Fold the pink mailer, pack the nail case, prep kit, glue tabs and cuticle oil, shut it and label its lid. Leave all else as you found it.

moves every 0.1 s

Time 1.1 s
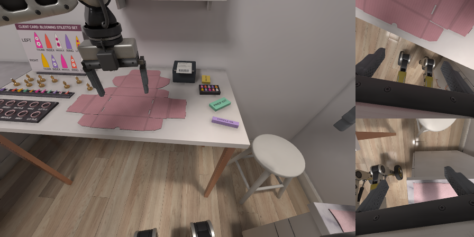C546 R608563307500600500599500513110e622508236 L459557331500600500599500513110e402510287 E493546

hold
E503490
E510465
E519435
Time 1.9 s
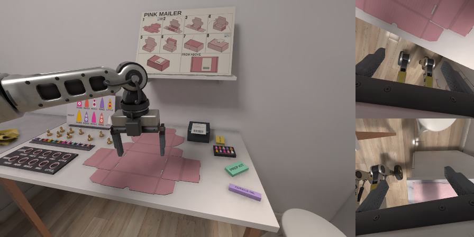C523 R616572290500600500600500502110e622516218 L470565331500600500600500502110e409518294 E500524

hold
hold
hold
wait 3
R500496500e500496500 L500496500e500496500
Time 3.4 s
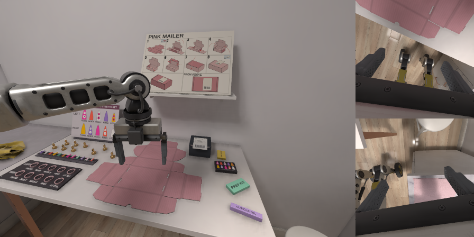C522 R616573289500600500600500501110e622517217 L471566331500600500600500501110e409519294 E500522

hold
hold
L514495494496491486480
L527490488491482472461
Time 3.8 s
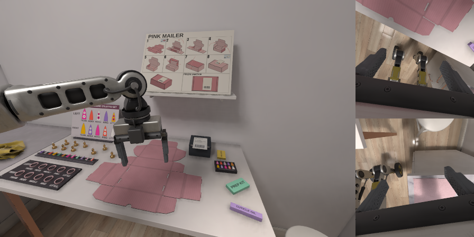C522 R616572289500600500600500501110e622517217 L475564329513599497599487510090e408520294 E500522

L531483487488477466500
L530477490487475466477
L527470495485474468500
L523464499484474469482e481513489
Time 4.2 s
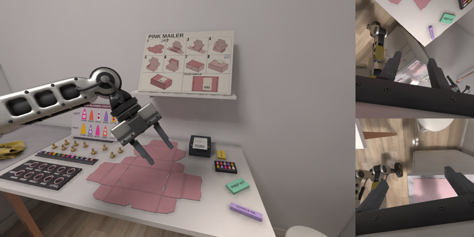C522 R616572289500600500600500501110e622517217 L487554326560580493572451549038e398528290 E500522

L519459505483474469500e480512487
L513456509482474469482e481510486
L507455515481474469500
L501454520479473470485
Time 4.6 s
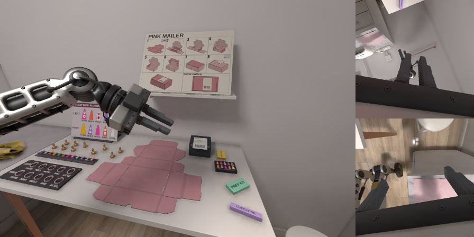C522 R616572289500600500600500501110e622517217 L492535331589545506521447582002e391532284 E500522

L493454524478473470500
L486456527477473470500
L478460531476474470500
L472463534475474470500
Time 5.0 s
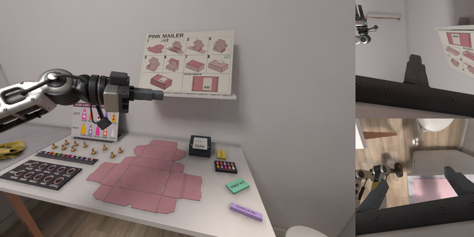C522 R616572289500600500600500501110e622517217 L484517343594510533469481593000e384534278 E500522

L465470536474474469500
L460476535474474470500
L460485531476477473500
L463492526479480476500
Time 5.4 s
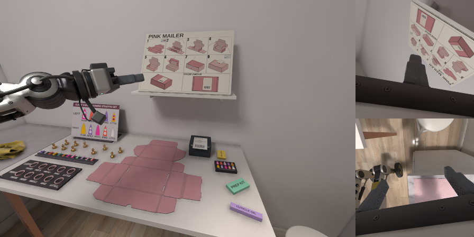C522 R616572289500600500600500501110e622517217 L468509357576492564441532574000e379528270 E500522

L463498524479481477500
L457503524477480476500e500459479
L452511523474479475500e503463481
L450522521472477474500e506465483
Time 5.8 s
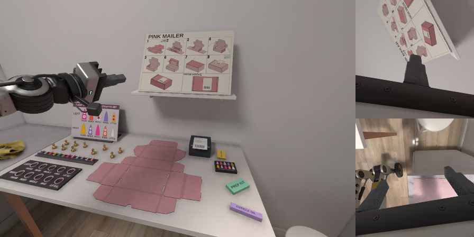C522 R616572289500600500600500501110e622517217 L450511366551495586444574538000e379513262 E500522

L450529517470475473500e510465485
L455533510472477476500e511470488
L462533504475480479500e506483492
L468535499476481481500e500496496
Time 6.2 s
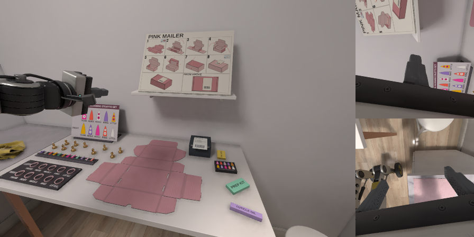C522 R616572289500600500600500501110e622517217 L431524370523517596470595490000e382502257 E500522

L470542493473480480500e497502497
L472547487471479479500e495508498
L476551478468477479500e491516500
L480553469466476480500e490522503
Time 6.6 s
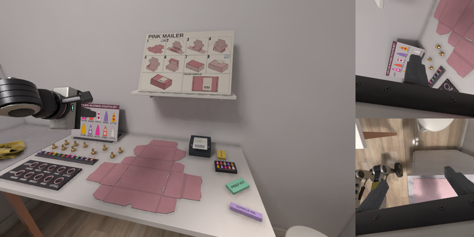C522 R616572289500600500600500501110e622517217 L420544363504553584508584447000e379506256 E500522

L486552460464477482500e491522504
R500500500 L491548453464478484500e492523505
L495539451467480487500e494521505
L497531452470482490500e496515503
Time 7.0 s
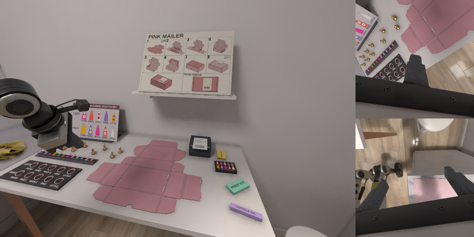C522 R616572289500600500600500501110e622517217 L417563343499587549544545422000e375516257 E500522

L499522456473485493500e499507503
L501515460476488495500e501501503
L501510464480490497500e501498501
L501507466482492498500
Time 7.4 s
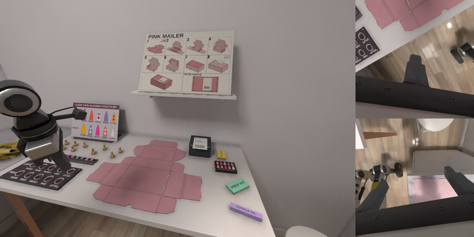C522 R616572289500600500600500501110e622517217 L417569326499598518559515421000e375517258 E500522

L501504469483493499500
L501503472484494499500
L501501483490496500500
L500500494
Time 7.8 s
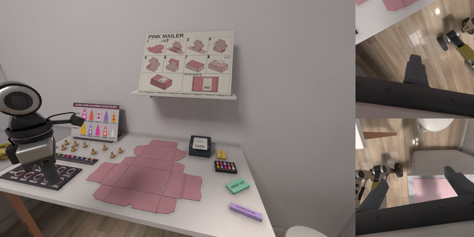C522 R616573289500600500600500501110e622517217 L417570316500600500565500424000e375517258 E500522

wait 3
L500500500
hold
R498502501500501501500
R496504502500501503500e503509501
R494507503501502504500e504514502
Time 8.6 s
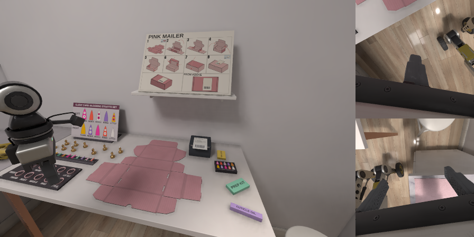C522 R616573290498600500600502500110e623518218 L417570317500600500565500424000e375517258 E500522

R492509504501502505500e504515503
R489510506500503505500e505516505
R486511508500503506500e505518509
R483512511500502507500e505520511
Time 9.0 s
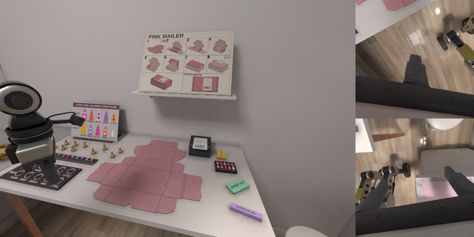C522 R611577292490600501599510496110e625525220 L417570317500600500565500424000e375517258 E500522

R480511513500501507500e505522515
R477509515500501507500e505522517
R475507517500500506500e504519521
R473505518499499505500e503516525
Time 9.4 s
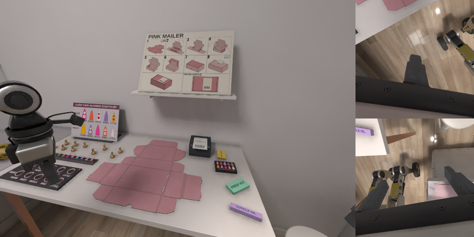C522 R602581298481598501598520495110e626534227 L417570317500600500565500424000e375517258 E500522

R472502519499498503500e501513528
R472499519499498501500e499511529
R473496519499498500500e498504530 Le501500500
R475494518499497498500e495499530
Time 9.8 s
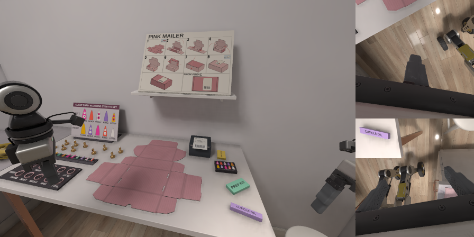C522 R590582306478598499598522497110e626538239 L417570317499600500565500424000e375517258 E500522

R475490518500497496500e495493531 Le500499499
R478489516500497495500e493489528
R484488513500498494500e494488522
R488488511501499493500e493487521
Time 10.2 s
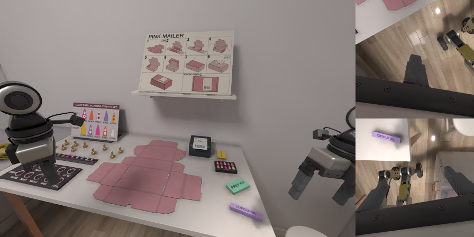C522 R581577313485599497599515501110e623534251 L417570317499600500565500424000e375517258 E500522

R490488510501500493500e493484517
R492489508501500493500e493484515
R495489507501500494500e494486511
R497491505501500495500e495488508
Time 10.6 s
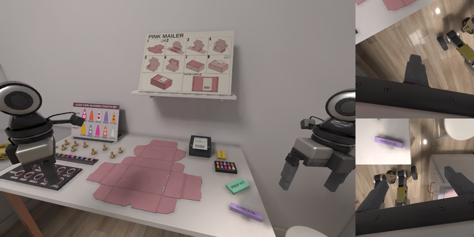C522 R578572316496600499600504501110e621528258 L417570317500600500565500424000e375517258 E500522

R498493503501501496500e497491504
R499496502501501497500
R500498501
hold
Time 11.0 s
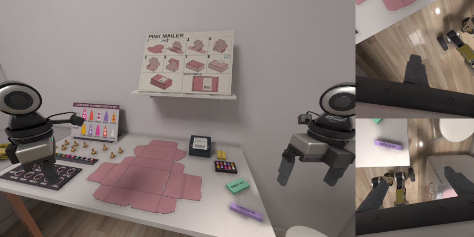C522 R577570317500600500600500500110e619525259 L417570317500600500565500424000e375517258 E500522

hold
hold
B500500502
B500500508
B500500517
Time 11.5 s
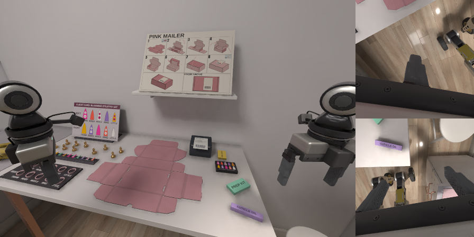C522 R577570317500600500600500500110e619525260 L417570317500600500565500424000e375517257 E500522

B500500527
R499500501 B500500537
L499500499 B500500545
B500500552
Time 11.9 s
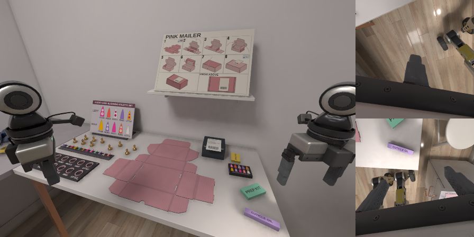C522 R577570317500600500600500500110e619525260 L417570316500600500565500424000e375517258 E500522

R499500500 B500500559
B500500566
R499500500500499500500 B500500572
L499500500 B500500576
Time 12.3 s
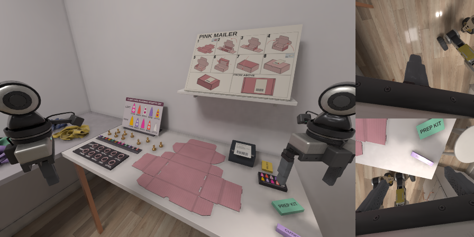C522 R577570318500600500600500501110e619525260 L417570316500600500565500424000e375517257 E500522

B500500579
B500500581
B500500583
B500500584
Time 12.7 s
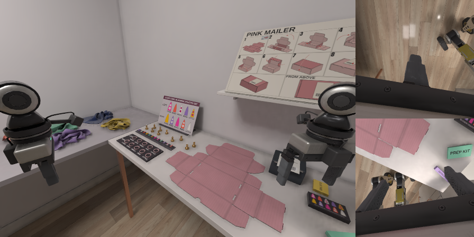C522 R577570318500600500600500501110e619525260 L417570316500600500565500424000e375517257 E500522

B500500583
B500500580
B500500577
B500500573
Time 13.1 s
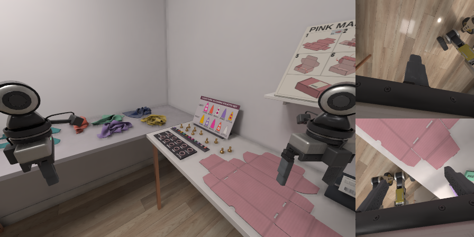C522 R577570318500600500600500501110e619525260 L417570316500600500565500424000e375517257 E500522

B500500568
B500500562
B500500556
B500500549
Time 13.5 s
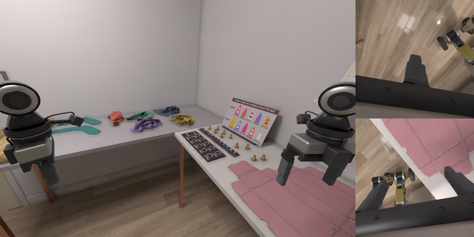C522 R577570318500600500600500501110e619525260 L417570316500600500565500424000e375517257 E500522

L501500500 B500500540
R501500500 B500500531
B500500522
R501500499 B500500513
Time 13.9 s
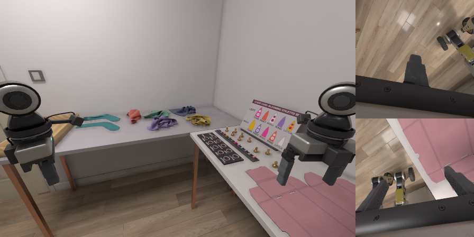C522 R577570318500600500600500501110e619525260 L417570316500600500565500424000e375517258 E500522

R501500499500501500500 L501500501 B502500504
B509500500
B520500499
B532500500
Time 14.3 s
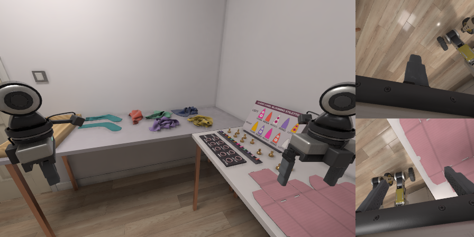C522 R577570317500600500600500500110e619526260 L417569317500600500565501424000e375517258 E500522

B544500500
B553500500
B559500500
B564500500
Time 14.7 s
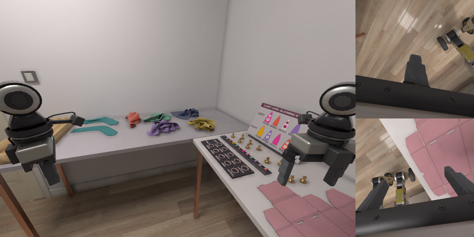C522 R577570317500600500600500500110e619525259 L417570317500600500565500424000e375517258 E500522

B566500500
B566500500
B564500500
B559500499
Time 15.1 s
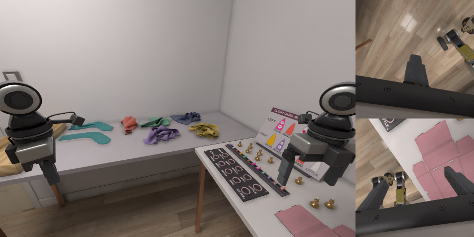C522 R577570317500600500600500500110e619525259 L417570317500600500565500424000e375517258 E500522

B552500499
B543500500
B532500500
B521500500
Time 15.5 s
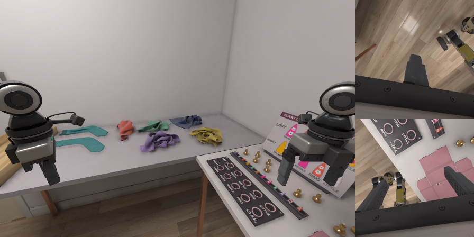C522 R577570317500600500600500500110e619525259 L417570316500600500565500424000e375516257 E500522

hold
B502500497
B499500490
B500500481
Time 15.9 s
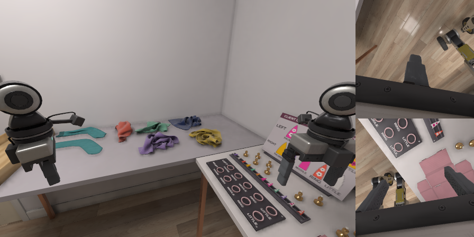C522 R577570317500600500600500500110e619525260 L417570317500600500565500424000e376517258 E500522

B500500473
B500500466
R501500499 L501500500 B500500458
B501500451
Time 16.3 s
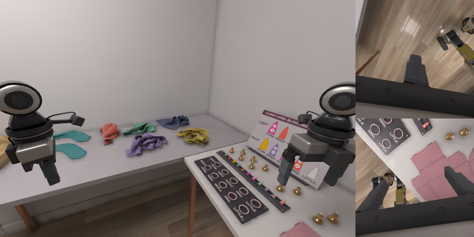C522 R577570317500600500600500500110e620525259 L417570317500600500565500424000e376517258 E500522

L501500501 B501500445
B500500439
B500500433
B500500428
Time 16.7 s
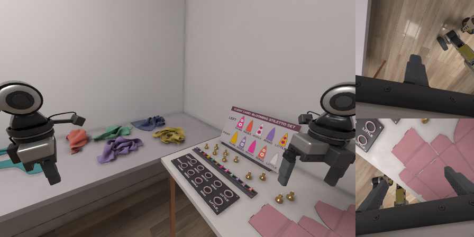C522 R578570317500600500600500500110e621526256 L418570317500600500565500424000e377516261 E500522

R501500500 B500500425
L500500500500501500500 B500500421
B500500418
B500500416
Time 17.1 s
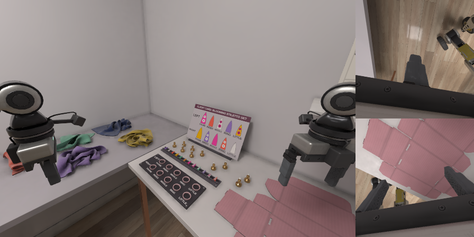C522 R578570317500600500600500500110e621526255 L418570317499600500564500423000e377516262 E500522

B500500416
L500500500 B500500416
B500500416
B500500417
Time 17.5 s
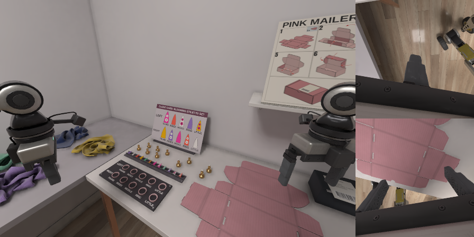C522 R578570317500600500600500500110e621526255 L418570317499600500564500423000e377516262 E500522

B500500419
B500500421
B500500425
B500500430
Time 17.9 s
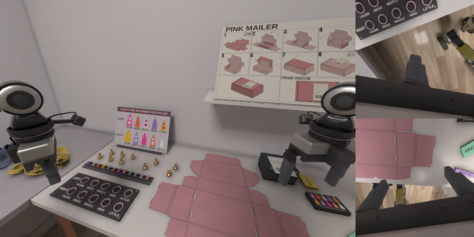C522 R578570317500600500600500500110e620526259 L418570317499600500564500423000e376516258 E500522

B500500435
B500500440
R499500500 B500500446
B500500453
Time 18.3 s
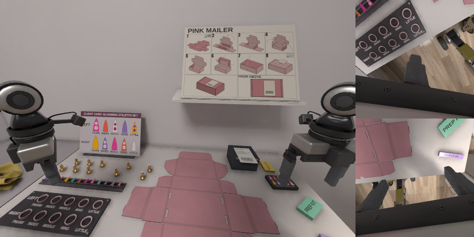C522 R578570317500600500600500500110e620526259 L418570317499600500564500423000e376516258 E500522

B500500460
B500500468
L499500499 B500500476
B500500484
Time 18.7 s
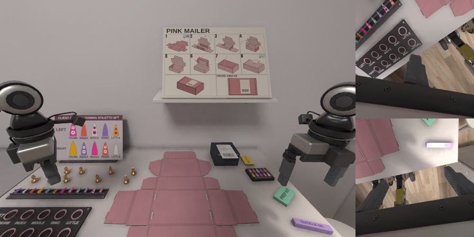C522 R577570317500600500600500500110e620526258 L418570317499600500564500423000e376516259 E500522

R499500501 L499500499500499499500 B500500491
hold
hold
hold
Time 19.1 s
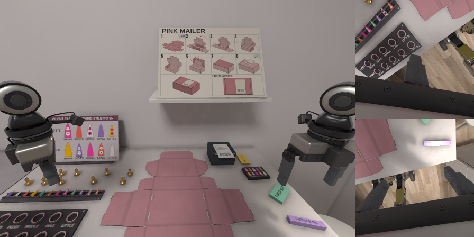C522 R577570317500600500600500500110e619525259 L417570316500600500565500424000e375517258 E500522

hold
E500503
E500521
E500551
E500580
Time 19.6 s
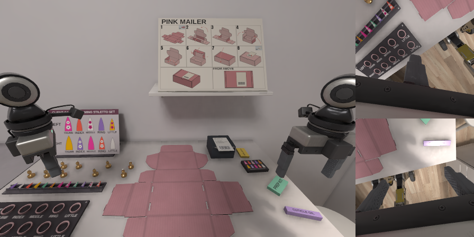C526 R577568318500600500600500500110e619524260 L417568317500600500565500424000e375515258 E500526

E500595
E500589
E500563
hold
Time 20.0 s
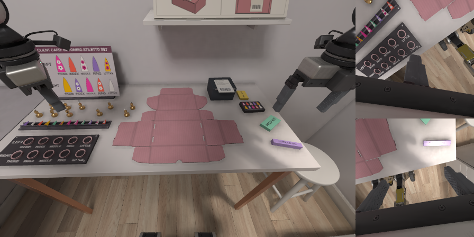C547 R577561321500600500600500500110e619516263 L417560320500600500565500424000e375508262 E500547

hold
hold
hold
hold
hold
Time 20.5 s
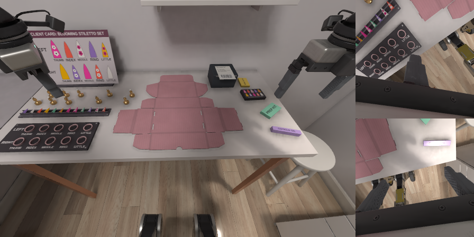C550 R577560321500600500600500500110e619515264 L418559321500600500564500424000e375507263 E500550

R489514515500500500476 L511514515500492500500
R477528531500499500460 L522528529500483500500
R471535540500499500469 L527535537499480500500
R471533539500500500469 L527533537500479500500
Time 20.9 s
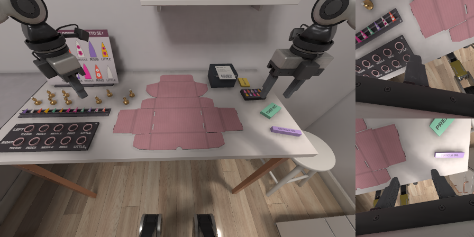C550 R568571334500600500600500501048e614515274 L426570333500600499580499440000e382505273 E500550

R471531538 L528532536501479500500e532501540
R472532539501499500476 L528533537501479500500
R472533539 L527534537501480500500
R472534538501499500486e462511534 L527534536501480500500
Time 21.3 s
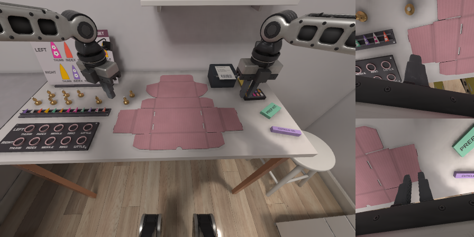C550 R556585350500600500600500502001e600519291 L438585348500600500594500466000e396508290 E500550

R471533538 L528534536501479500500
R472534538 L527534536501479499500
R474537535500499500500 L525537534500479499500
R478537530 L521537529500481500500e541527519
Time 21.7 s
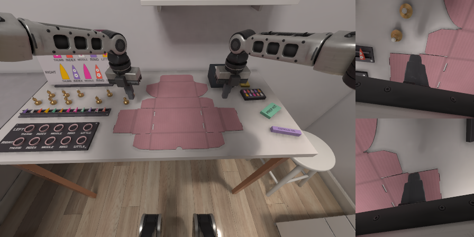C550 R545600365500600499600500503000e582527303 L449600362500600499600500496000e413519303 E500550

R486524519 L513524517501488500500e526516511
L505508506e508505503
L501500501501499500500e500500499
L500500500e500501500
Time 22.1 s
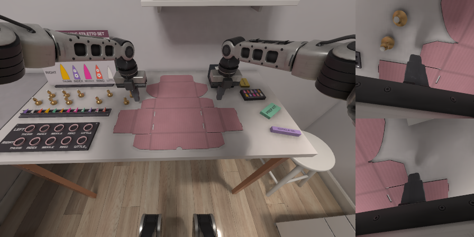C550 R542604368500600500600500503000e574532306 L451604366500600500600500503000e420523306 E500550

hold
R500502500 L499501500
R499511501501500500500 L498510501
R498521502 L497520501
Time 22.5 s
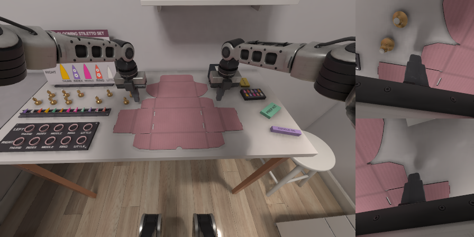C550 R542607369500600500600500503000e574533306 L450606366500600500600500503000e420524306 E500550

R498520501 L499520501
R497512501 L502512501
R494505500 L506505500
R491503500500500501500 L509502500
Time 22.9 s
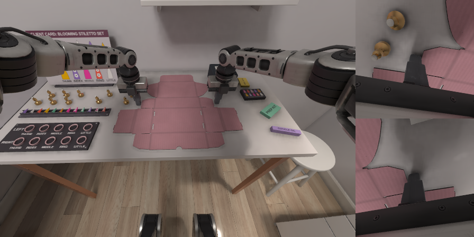C550 R541611369501600501600499503000e571536306 L451611366500600500600500503000e421528306 E500550

R491503500500500501500 L507502500
hold
hold
R494501499 L503500500
R494498500 L503497500
